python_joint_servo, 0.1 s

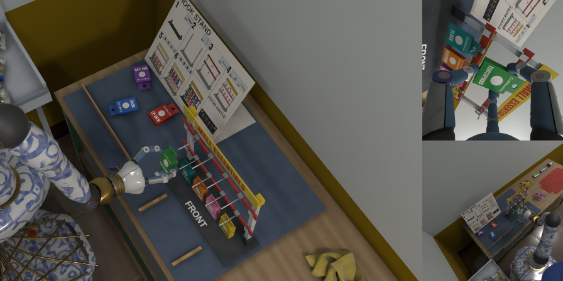R joints 54 25 3 137 -58 -62 15, 498 -238 226, 96 1 -28, 28 0 96, 57, tips 0 -36 146, 33 18 146, -31 18 147. Torso joints 585. Base. Camera 151 -872 1674, 30 38 -87, 84 -54 5
arm.servo_j([0.936, 0.442, 0.053, 2.386, -1.004, -1.082, 0.265])
arm.gripper.move(0.057)
arm.move_thumb(0.000, -0.036, 0.146)
arm.move_index(0.033, 0.018, 0.146)
arm.move_middle(-0.031, 0.018, 0.147)
torso.move(0.585)
base.move(0.000, 0.000, 0.000)

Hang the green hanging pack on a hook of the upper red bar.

arm.servo_j([0.928, 0.442, 0.056, 2.384, -0.992, -1.073, 0.262])
arm.gripper.move(0.042)
arm.move_thumb(0.000, -0.032, 0.146)
arm.move_index(0.026, 0.016, 0.145)
arm.move_middle(-0.024, 0.016, 0.145)
